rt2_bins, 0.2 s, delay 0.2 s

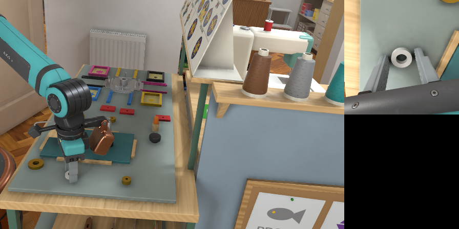R 584 -551 25, 0 0 -100, -26 97 0, 42. Camera 641 -1324 620, 22 86 -46, 97 -19 11

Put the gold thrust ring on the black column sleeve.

0 120 132 142 129 129 132 158
